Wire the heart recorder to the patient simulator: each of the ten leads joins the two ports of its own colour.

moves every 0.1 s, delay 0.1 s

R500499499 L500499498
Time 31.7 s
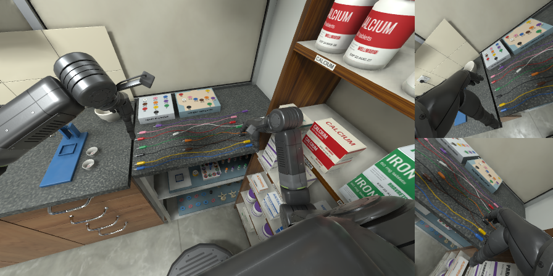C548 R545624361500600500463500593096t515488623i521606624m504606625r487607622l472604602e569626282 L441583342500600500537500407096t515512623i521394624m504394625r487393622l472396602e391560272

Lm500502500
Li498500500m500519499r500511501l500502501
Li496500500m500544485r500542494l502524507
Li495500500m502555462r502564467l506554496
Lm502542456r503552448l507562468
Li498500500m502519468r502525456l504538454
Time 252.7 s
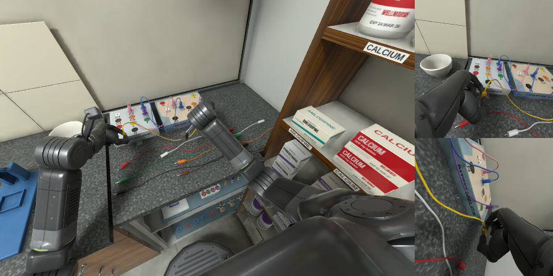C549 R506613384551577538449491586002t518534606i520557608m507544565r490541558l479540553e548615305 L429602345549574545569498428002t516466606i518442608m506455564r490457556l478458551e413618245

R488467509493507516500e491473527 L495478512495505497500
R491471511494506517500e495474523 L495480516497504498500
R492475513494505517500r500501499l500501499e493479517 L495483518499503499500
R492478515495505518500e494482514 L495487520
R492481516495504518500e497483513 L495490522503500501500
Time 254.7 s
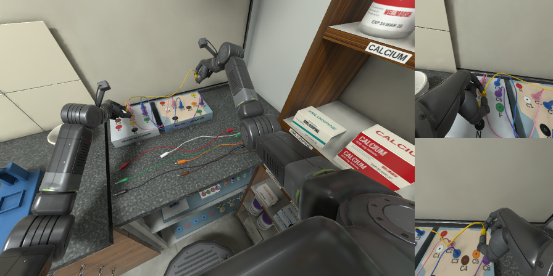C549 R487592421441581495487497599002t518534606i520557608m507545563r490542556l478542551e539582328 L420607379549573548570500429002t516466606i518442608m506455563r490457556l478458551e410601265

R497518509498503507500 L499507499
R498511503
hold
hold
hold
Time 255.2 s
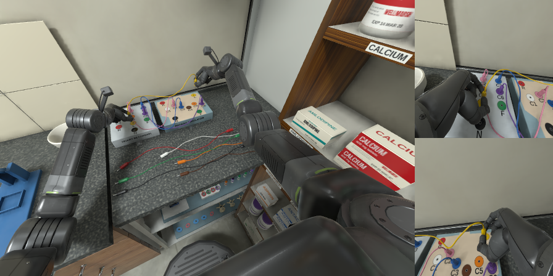C549 R486599426432573494492500600002t518534606i520557608m507545563r490542556l478542551e538579329 L419610380548573548570500429002t516466606i518442608m506455563r490457556l478458551e411603264

hold
R500499499
R499499500500502499500 L500499499
R499498501500504499500
R498498502501508498500 L500499499501500501500
R497499504501513497500 L500500498
R495499506501516497500 L500501498501500502500
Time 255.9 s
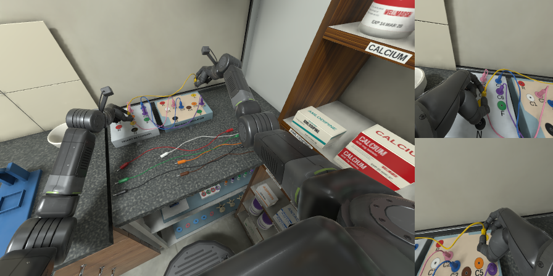C549 R485599427433574499498500600002t518534606i520557608m507545563r490542556l478542551e537580328 L419610380548573548570501429002t516466606i518442608m506455563r490457556l478458551e411603264

R494499507501518497500 L500500498501500502500
R494499507501518496500 L500500499501500502500
R494499507501518496500t502507496i500492496r500501500 L500501499501500502500
R495503507501517496500 L499501499
R495513506501515497500 L500501499501500501500
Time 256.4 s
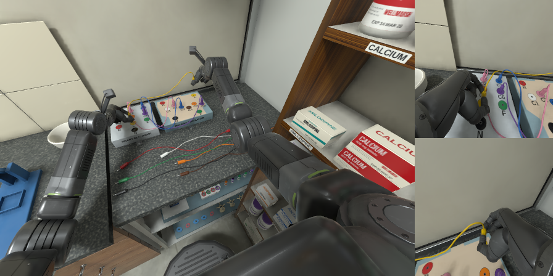C549 R483600432441578519528498596002t518534606i519557608m507545563r490542556l478542551e532582327 L419612380546574549570504429002t516466606i518442608m506455563r490457556l478458551e411604263

R497523503501511498500 L500501499
R499530501 L501502499
R501528499
R501520498 L501501499
R500509498500500500500 L500501499
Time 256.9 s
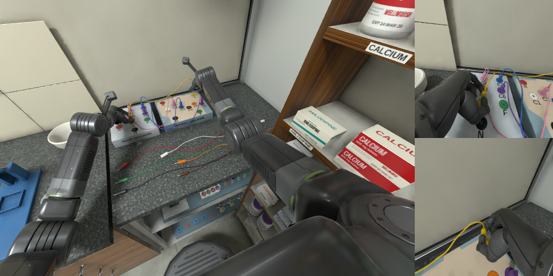C549 R482612435447580529542496590002t519533607i518557608m507545563r490543556l478542551e528582325 L419613380545574550570505429002t516466606i518442608m506455563r490457556l478458551e412604262

R500505498 L500503499
R500503499 L500503499
R501503498 L500504499
R501503498
L500501499
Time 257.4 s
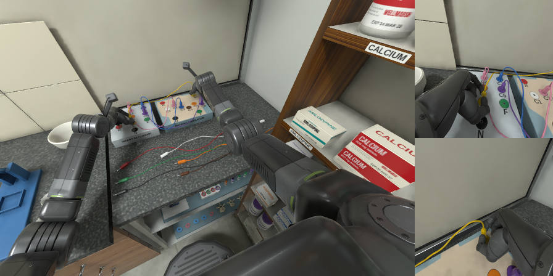C549 R482615435447579529542495590002t520533606i518557608m507545563r490543556l478542551e527583325 L419614380545574550570505429002t516466606i518442608m506455563r490457556l478458551e412605262

hold
Li501505498
Rt499507495 Lt500496498i501506498
Lt500495497i501507497
Rt499512493i502489494 Lt501491495i502510494m500500501
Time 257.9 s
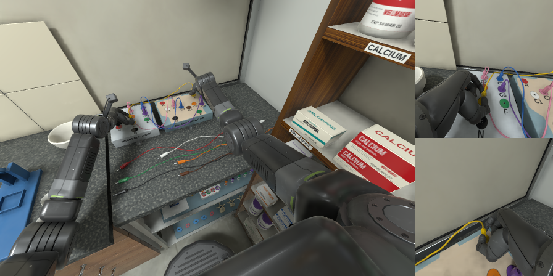C549 R482616435447580529542496590002t520533606i518557608m507545563r490543556l478542551e527583325 L419615380545574550570505429002t517466606i518442608m506455563r490457556l478458551e412605262

Rt500514491i503486492 L500500498t502486492i503515491
R500500498t500516490i503484491 L501501498t502485491i503516490
R501502498t500517490 L500502498t502483491i503517490m500500499
R501503498 L501502499
L500502499
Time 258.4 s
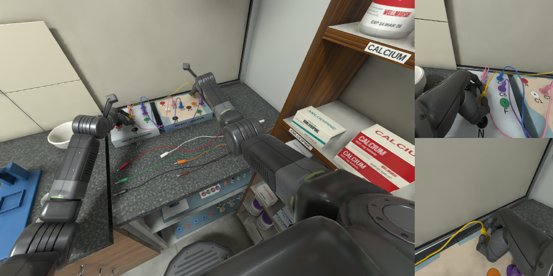C549 R482616435447580529542496590002t520534606i519557608m507545563r490543556l478542551e527583325 L419615380545574550570505429002t517466606i520442608m506455564r490457556l478458551e412605262

R500503499
hold
hold
R500504499t500519488i503482489 L500503500t503481489i503519488l500500499
Rt500521487i503480487 L500504500t503480487i503520486
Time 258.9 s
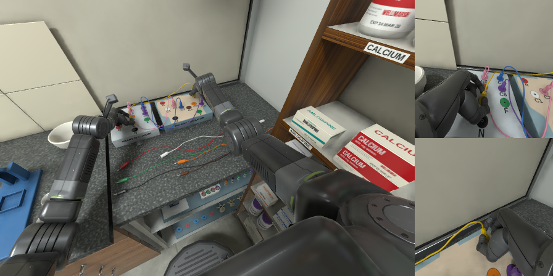C549 R482616435447579529542495590002t519534606i519557608m507545563r490543556l478542551e527583326 L419615380545574550570505429002t517466606i519443608m506455563r490457556l478458551e412605262

Lt503479487i504520486
R500505498t501521486 L501504499500500500500
hold
R501506498 L501502499
hold
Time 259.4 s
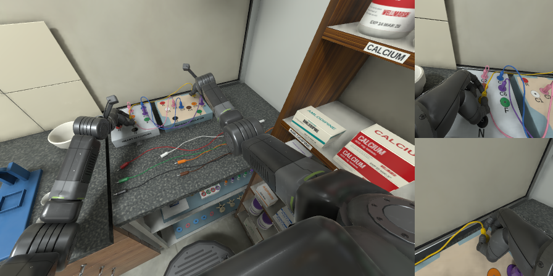C549 R482616435447579529542495590002t519534606i519557608m507545563r490543556l478542551e527583326 L419616380545574551570506429002t517466606i518443608m506455563r490457556l478458551e412606262

hold
R500503499
hold
hold
L500502500t504477484i505522484
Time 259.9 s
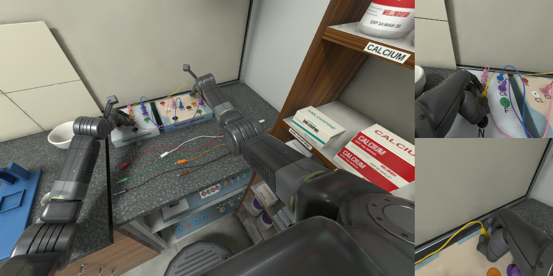C549 R482617435447579529542495590002t519534606i519557608m507545563r490543556l478542551e527583325 L419616380545574551570506429002t517466606i518443608m506455563r490457556l478458551e412606262

L500503501t504476483i505523483
hold
hold
L500503500
hold
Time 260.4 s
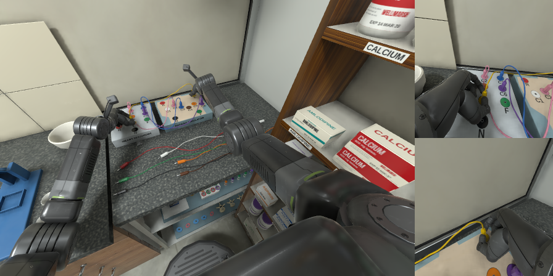C549 R482617435447579529542495590002t519534607i519557608m507545563r490543556l478542551e527583326 L419616380545574550570506429001t517466606i519443609m506455563r490457556l478458551e412605263

hold
L500504500
hold
hold
L501504499
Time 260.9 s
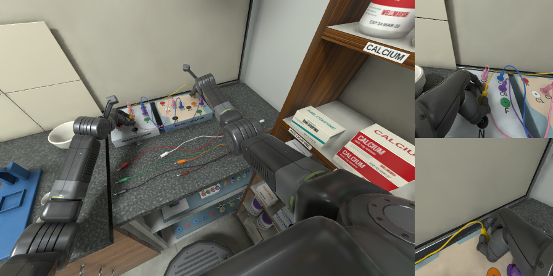C549 R482617435447579529542495590002t519534607i519557608m507545563r490543556l478542551e527583326 L419616380545574551570506429001t518465606i519442609m506455563r490457556l478458551e412605263

hold
L500505500
hold
hold
R501502499t500522484i504478484 L501503499
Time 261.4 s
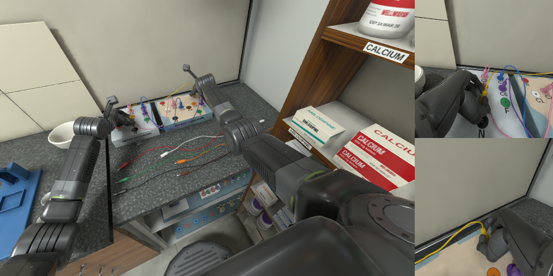C549 R482617435447579529542495590002t519534607i519557608m507545563r490543556l478542551e527583326 L419616380545574551570506429001t518465606i519442609m506455563r490457556l478458551e412605263

R502502499t501523483i505477483
R502505499 L501505499
R502507498t501524483 L501507499
R502509499 L501509499
R502511499 L500511500
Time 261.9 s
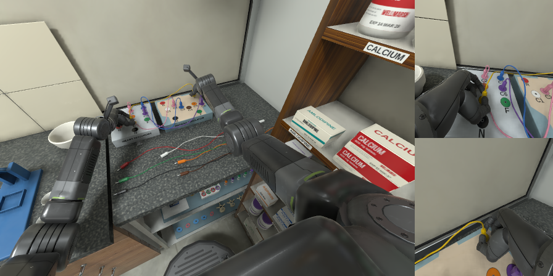C549 R482617435446579530542495590002t519534607i518557608m507545563r490543556l478542551e527583326 L419616380545573551570506429001t518465606i519442609m506455563r490457556l478458551e412606262

R502512499 L500511500
R502513498 L501512499
Lt501477485i505523482
R500508499 L504506501
Lt502480488i506524481
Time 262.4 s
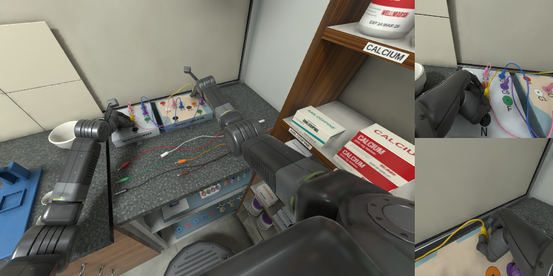C548 R482619435447579529542495590001t520534607i518557608m507545563r490543556l478542551e528583326 L418618380545573551570506429000t518463604i518442609m506455563r490457556l478458551e412607262

L504505502
hold
hold
Rt499523483i505476482
hold
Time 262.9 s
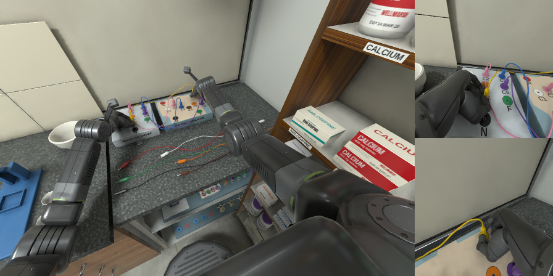C548 R482619436447579529542495590001t520534606i518557609m507545563r490543556l478542551e528583326 L418618380545573551570506429000t518464604i518442609m506455563r490457556l478458551e412607262

hold
L504505502t501480489i506524480
hold
hold
hold
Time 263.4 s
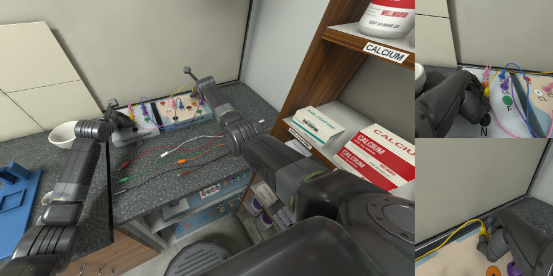C548 R482619435447579529542495590001t519535606i519558609m507545563r490543556l478542551e528583326 L418618380545573551570506429000t518464604i518442609m506455563r490457556l478458551e412607262

hold
R502502500 L503502501
R502500500500500500500t499518489i503480487 L502500500500500500500t501485493i505520485
R502499500t500507496i501492496 L502499499t500495498i501508496
Rt501499500i500500499 Lt500501500i500499500
Rt501498500i500501500
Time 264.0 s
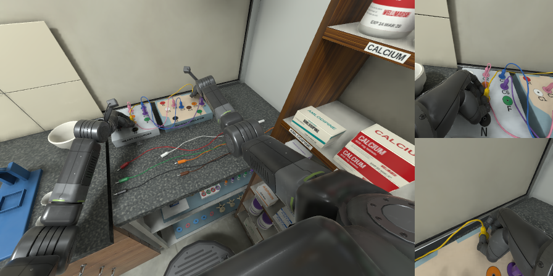C549 R482619435447579529542495590001t519535606i519557609m507545563r490543556l478542551e528584325 L418618379545573551570506429000t518464604i518443609m506455563r490457556l478458551e412607261

Rt501498500i500502500 Lt500503500i500497500
Rt500497500i500503500 Lt500503500
Rt499495500i499507499m500500502r500499501l500499501 Lt500506501i499493499m500500502r500501501l500501501
Rt498495500i499505499m500499506r500500503l500500503 L500498499t500503501i499495499m500501506r500501504l501503503
Rt498498500m500498507r500499504l500499504 Lt500502501l500501504
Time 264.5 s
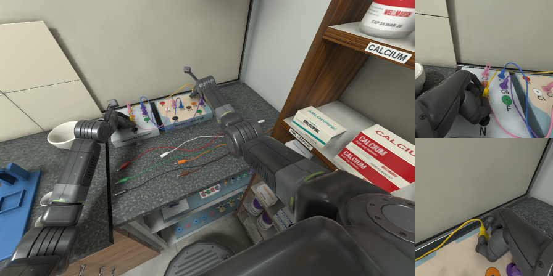C549 R483619435447579529542495590007t519530606i519561609m507545563r490543556l478542551e528584324 L419618379545573551570506429006t517468604i518439609m506455563r490458556l478459551e412607260

Rt499501500m500499507r500498507l501497504 Lt500500502m500500506r500501507l501501503
R500497499500500501500m500500505l501498505 L500498500i500501500m500500506l501500505
R500491499500500506500m500501504r500499505l500500503 L501492501498500497500t500501501r500501505
R499484499500500511500r500500502l500500503 L503485503496500495500m500500502r500500502l500500504
R499481498500500509500r500500502 L504481503497500496500m500500502r500500501l500500502e493485511
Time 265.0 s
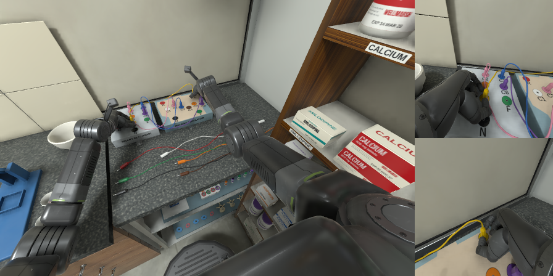C549 R482618435444578529543496590010t518529606i518564608m507543573r490540564l478539558e528585324 L419617379546573550571505429009t517470607i517436608m506456573r490459564l479461557e412606261

R498481498 L505482503r500500501e489484508
R498487498 L502489501e491489504
hold
R500498499
hold
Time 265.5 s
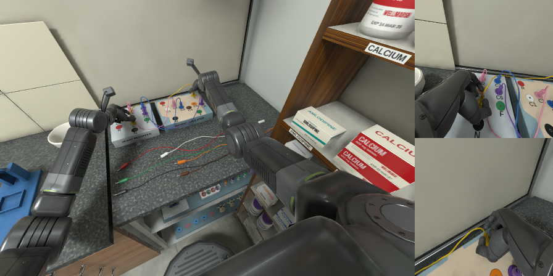C549 R481611435438573529543500590009t518529606i518564608m507544574r490540566l478539559e529585324 L420611381548573548571500429009t517470606i518436608m506457574r490460566l479461559e409601264

hold
L500499498
R501499499t500503500i500497500 L500499497t500497500i500503500
Rt500505500i500495500 Lt500495500i501506500
Ri500495500
Ri501495500 Li501506500
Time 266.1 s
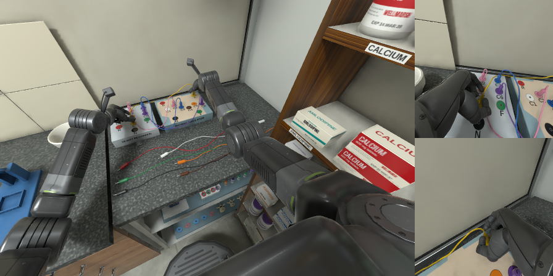C549 R481611435438573529543500590006t518532606i518562608m507544574r490540566l478539559e529585324 L420611380548573548571500429006t517468606i518438608m506457574r490460566l479461559e409601264

Ri501495500 Li500506500
Rt500501500i501495500 Lt500499500i500506500
Rt500502500i501495500 Lt500498500i501506499
Rt500503500i501495499 Lt500497500i501506499
R501498498t499503500i500495499 Lt500496500i501505498
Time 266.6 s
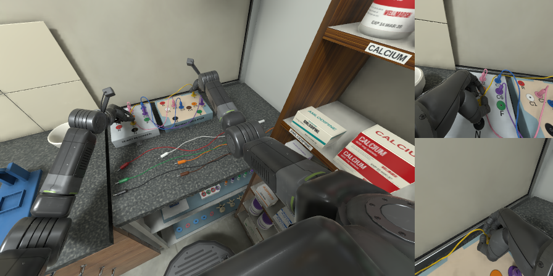C549 R481611435438573529543500590000t518535606i519555608m507544574r490540566l478539559e529585324 L420611380548573548571500429000t517465607i519446609m506457574r490460566l479461559e409601264

Rt500499500i500495499 Li501505498
Rt500500499i500499499 Lt501496498i501504497
Rt501510494i502491494m500500499r500500499l501500499 Lt501490494i502510493m500500497r500500497l500500498
Rt502520488i504484487m500500497r500500497l501500497 Lt501488492i502512491l501500497
Rt503525483i505479482 Lm500500497r500500497
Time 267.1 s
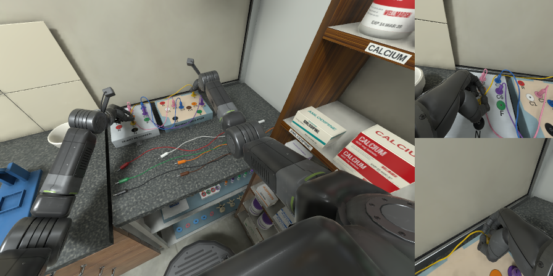C549 R481611435438573529543500590000t518536606i519551608m507544574r490540566l478539559e529585324 L420611380548573548571500429000t518462606i520450608m506457574r490460566l478461559e409601264

Rt503522486i505482485m500500497r500500497 Lt501489494m500500497r500500497l501499497
Rt501517489i503485489m500500497r500500497l501501498 L500498499i502511493m500500497r500500497
R501498499t501513492i503488492m500500497l501501498 Lm500500497l500499498
R501499499t500511494i502490494m500500497r500500497l500501498 L500499499m500500497r500500497l500500498
R501500499m500500497r500500497l500500498 L499500498t501488493m500500497l500500498
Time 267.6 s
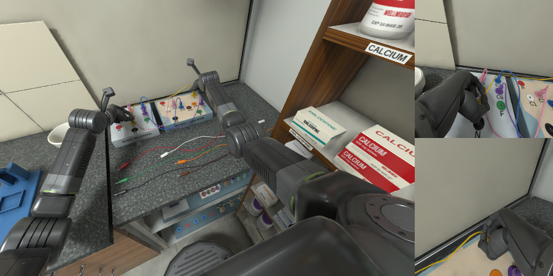C549 R481611435438573529543500590000t519540605i520549606m507544569r490540561l479540555e529585324 L420611380548573548571500429000t518462606i520451607m506456569r490460561l479460555e409601264

R501501498m500500497l500500498 L499501498m500500497r500499497l500499498
R501503498m500500497r500501497l500501498 L499503498m500500497l500499498
R501505498m500500497l500501498 L499505499t501487492i502512491r500499498
R501508499t501514492i503488491m500501498 L499508499t502484490i503514489m500499498r500499498l500499499
R501511500t501516490i503486489r499501499l500501499 L499510500t502482489i504516488
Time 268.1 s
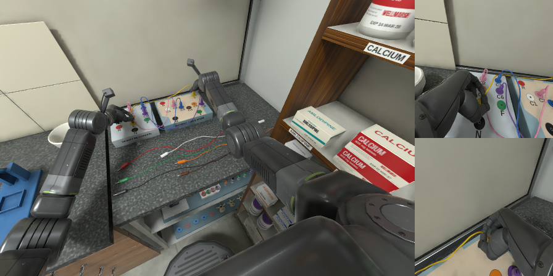C549 R481611435438573530543499590000t519540606i520549607m507544564r490541557l479541552e529585325 L420612380548573549571501429000t518462606i520451607m506456564r490459557l478459552e409602264

R501514500t502518488i504484488 L499512500t502481488i504516487m500499499r500499499
R501515499t502520486i504482486r499501499 L500513500t502479486i504518485r500499499
R500516498t503522484i505481484r500502499 L500515500t503477484i505520483
R500516499t503523483i505480483 L500515500
R500517500t503523484m500500499 L499515500
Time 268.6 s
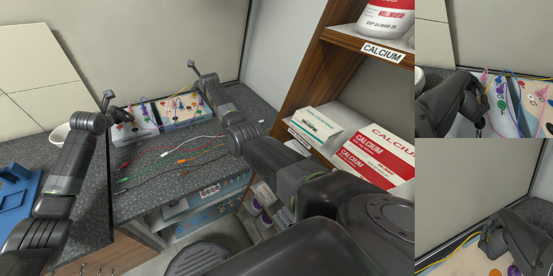C548 R481612436438572531543499590000t519540605i520549606m507545563r490542556l478542551e528585326 L419612381548572550570502429000t519461605i520452606m506455563r490457556l478458551e409602265

Ri505480484 Li505520484
hold
R501516500
hold
R501515500 L500514501
R500509501 L500509501
R499504503 L501504501
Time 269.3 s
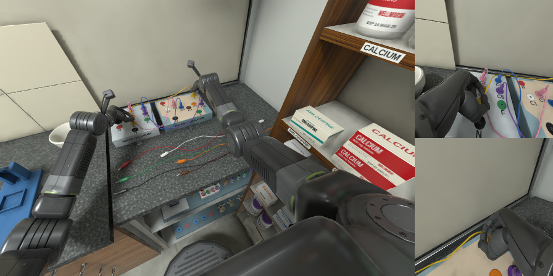C548 R481612436438572530543499590000t519540605i520549606m507545562r490543556l478542551e528585326 L419612382548572550570501429000t519461605i520452606m506455563r490457556l478458551e409602265

R499505503 L501505501
R500508501 L501508501
R501510499 L500511500i505520483
R501511499 L499512500
R501513499 L499513499
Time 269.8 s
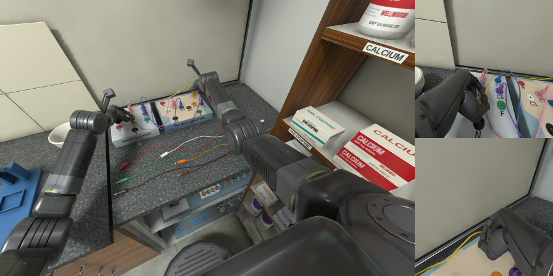C548 R481612437438572530543499590000t519540605i520549606m507545562r490543556l478542551e528583326 L420612381548572549570501429000t519461605i520452606m506455563r490457556l478458551e409602265

R501514499 L499514499
R500514498 L500514499
L501514499
R499514499 L501514500
R500514500 L500514500
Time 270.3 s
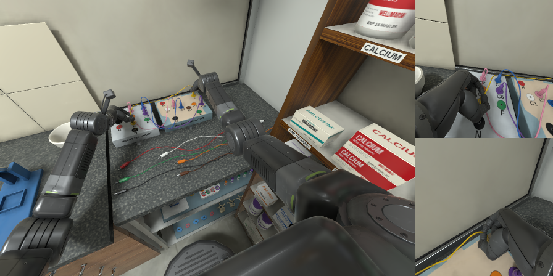C548 R481612437438572530543499590000t519540605i520549606m507545562r490543556l478542551e528583327 L420612381548572550571502429000t519460605i520452606m506455563r490457556l478458551e409602265

hold
hold
R501507500499500500500 L501507500499500500500
R502501500500500500500t502523484 L501501500500500500500i505519484
R501499500t501516490i503488490m499500502r500499502l500499501 L501499500t501484490i503512490m500500502r500501502l500501501
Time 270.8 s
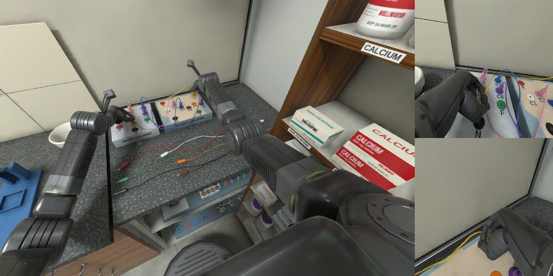C548 R481612437438572530543499590000t519540605i520549606m507545562r490543556l478542551e528583327 L420612381548572549570501429000t519460605i520452606m506455563r490457556l478458551e409602265

R501499499t499502497i500503498m499499507r500499504l501499503 Lt500498497i500497498m500500504r500501504l500501502
Rt499491502i498514501m500497508r500496507l501497506 L502500498t499508502i498486501m500503508r500502508l501502507
Rt499489502i498516502m500499509r500498508l501498507 Lt499511502i498484502m500501509r500501505l501501505
Rt499487502i498515502 L501499498t498513503i497485503
Rt499494501i499505501 Lt499506501i499494501r500500502l500500502
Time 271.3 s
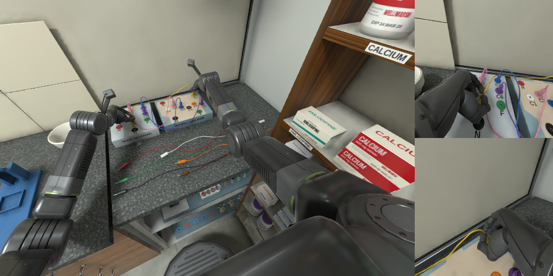C549 R482612436438572530543499590002t518534606i518560607m507542571r490540563l479539557e529585325 L420612380548572549571501429002t518466606i518440607m506457570r490459562l479460556e409602263

Rt500499500m500501502l500500501 Lt500501500i500499500m500500502
R501499498t500502500i500498500r500500501 L500499498i500502500r500500502
R502503496499500500500i500498500 L499502496499500500500r500500502l500500501
R502507494499500499500 L499505495498500500500t500499500
R502506495499500499500 L499504496
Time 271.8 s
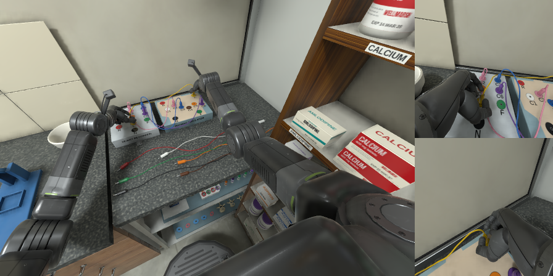C549 R482612435438572530543499590010t518529607i517565608m506544574r490540566l479539559e529585324 L420613380548572549571501429010t518471607i517435608m506457574r490459565l478460558e409603263

Ll501501501
L500499498
hold
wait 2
R500498498
hold
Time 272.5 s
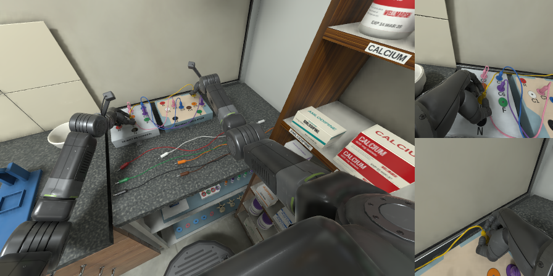C549 R482614434438573529543500590009t518530607i518564608m506544574r490540566l479539559e529587324 L420614379548573548570500429009t518470607i517435608m506457574r490459566l479461560e409603262

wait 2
R500498498t500504500i501495500 L500498500t500496500i501505500
R500497499 L500498501
Ri501495500 L500498501t500496500i501505500
Rt500502500i501495500 Li500505500
Rt500502500i500495500 Lt500498500i500505500
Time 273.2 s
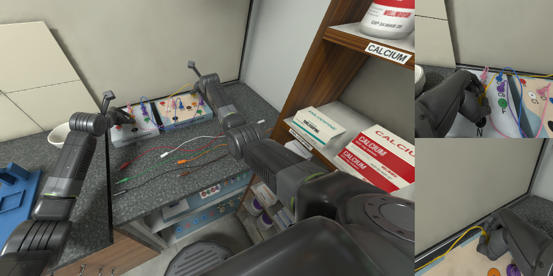C549 R482614434438573529543500590003t518533607i518560608m506544575r490540566l479539559e529586324 L420614379548573548570500429003t518467607i518440608m506457574r490459566l479461560e409603262

Rt500502500i500499500 Li501505500
Rt500503497i500496497m500500499r500500499 Lt500498497i501504497m500500499
Rt502512492i503487491m500500497r500500497l500501498 Lt502488492i503513491m500500497r500500498l500500498
Rt503520486i505479485l501500497 Lt503479486i504519485r500500497l500500497
Rt503523485i505478484m500500497r500500497l501500497 Lt503476484i505521483m500500497l501500497
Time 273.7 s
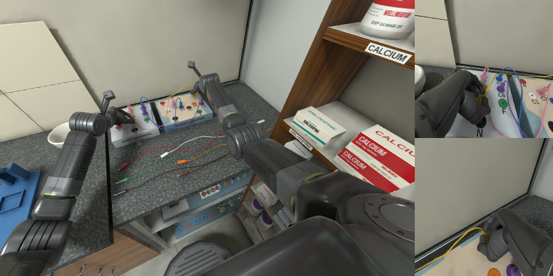C549 R482614434438573529543500590002t518534606i518557608m506544573r490540565l479539559e529586324 L420614379548573548570500429001t518466606i518443608m507457573r490459566l479461559e409603263

R500499498t503525483i505477483m500500497r500500497l501501498 Lt503475483i505523483m500500497r500500497l501500497
R500500498t502522486i504480486m500500497r500500497l501501498 L500500499m500500497r500500497
R499501497t501518489i503484490m500500497r500500497l500500498 L500501499m500500497l500500498
R499503497t500513492i502488493m500500497r500500497l500500498 L499503499i505523482m500500497r500500497l500500498
R499505498t501514492m500500497l500500498 L499506499
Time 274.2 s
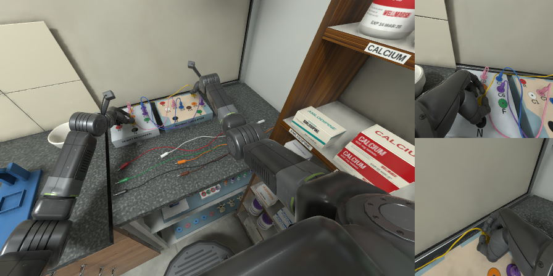C549 R482614434438573529543500590001t518534607i519556608m507544569r490540561l479540555e529587324 L420614380548573548570500429001t518466607i519443609m507457569r491460561l479461555e409603263

R499508498t501516490i502485491m500500497r500501497l500501498 L499508499m500500497r499500497l500499498
R499511498t502519488i504483489m500500497l500501498 L500511499
R499512498t502521486i504481488m500500497 L501513499
R499512498t501523485i503479485m500501498r499501499l500501499 L501514499i505523483m500499498r500499499l500499499
R500512498t501525483i506477483l500501499 L501514499t501474481i505522485
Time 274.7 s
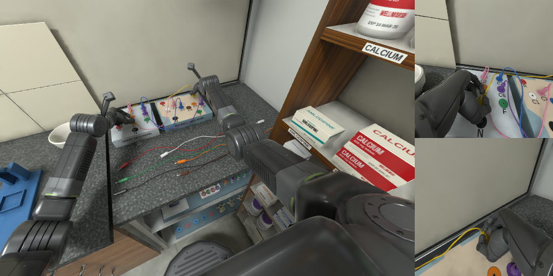C548 R482615435438573530543499590002t520534607i518557608m507544564r490541557l478541552e529587325 L419614380548572549570501429001t520466607i519444607m507457565r490460558l479460553e409603263

R500513498i505477483r500501499
Rr500502499 Lt500475482m500499499r500499499l500499499
R499512499
hold
Lr500499499
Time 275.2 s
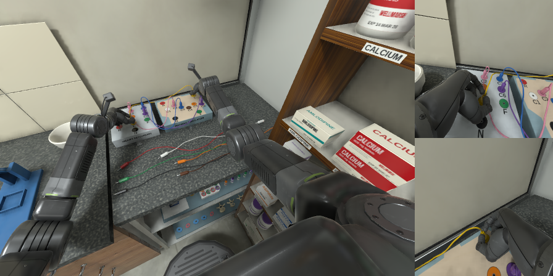C548 R482615435438572531543499590002t521534607i519557608m507545563r490543556l478542551e529587325 L419615381548572550570501429002t522466607i519444606m507455563r490458557l478459551e409603264

L502513499
hold
R499513499 L502514499
hold
R499514498 L502515498
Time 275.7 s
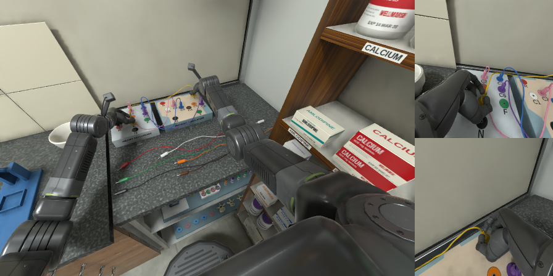C548 R482615435438572531543499590002t521534607i519557608m507545563r490543556l478542551e529587325 L419615381548572550570502429002t522466607i519444605m507455563r490458556l478458551e409603264

hold
R499515498 L502515499
hold
hold
hold
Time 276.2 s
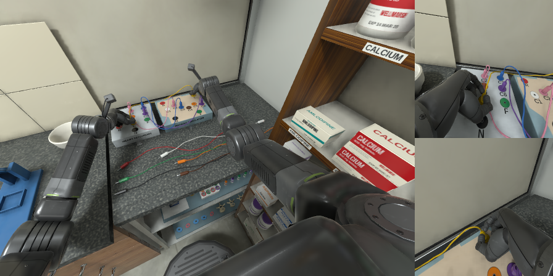C548 R482615435438572531543498590002t522534607i519557608m507545563r490543556l478542551e529587325 L419616381548572549570501429001t524465606i518443608m507455563r490458556l478458551e409603263

hold
hold
Rt499524484i505476481
hold
L502506499
L501503500
